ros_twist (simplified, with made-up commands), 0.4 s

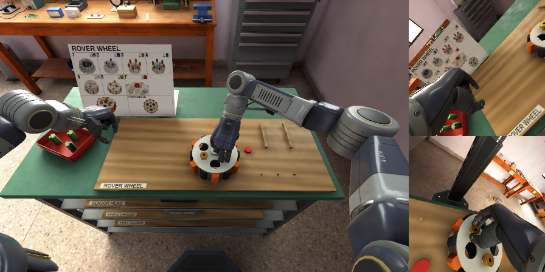R 451 -75 96, 0 -1 -100, -92 40 0, 18, tips 16 30 124, 24 63 125, 7 63 125, -9 40 61, -21 40 56. L 475 298 173, 0 0 -100, -96 26 0, 17, tips 15 -25 124, 15 -69 126, 6 -43 74, -10 -40 66, -21 -39 59. Base. Head 0 52. Camera 110 3 638, 61 0 -79, 0 -100 0

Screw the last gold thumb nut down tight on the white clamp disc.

right_twist: {linear: {x: 0.001, y: -0.002, z: -0.002}, angular: {x: -0.01, y: -0.01, z: -2.21}}
right_gripper: {position: 0.003}
right_thumb: {thumb_x: 0.001, thumb_y: -0.008, thumb_z: 0.003}
right_index: {index_x: -0.001, index_y: 0.003, index_z: 0.001}
right_middle: {middle_x: -0.002, middle_y: 0.005, middle_z: 0.002}
right_ring: {ring_x: -0.001, ring_y: 0.001, ring_z: -0.007}
right_little: {little_x: -0.001, little_y: 0.002, little_z: -0.007}
left_twist: {linear: {x: 0.000, y: -0.002, z: 0.001}, angular: {x: 0.00, y: 0.00, z: 0.00}}
left_gripper: {position: 0.017}
left_thumb: {thumb_x: 0.000, thumb_y: 0.000, thumb_z: 0.000}
left_index: {index_x: 0.000, index_y: 0.000, index_z: 0.000}
left_middle: {middle_x: 0.000, middle_y: 0.000, middle_z: 0.000}
left_ring: {ring_x: 0.000, ring_y: 0.000, ring_z: 0.000}
left_little: {little_x: 0.000, little_y: 0.000, little_z: 0.000}
cmd_vel: {linear: {x: 0.000, y: 0.000}, angular: {z: 0.000}}
head: {pan: 0.00, tilt: 0.00}
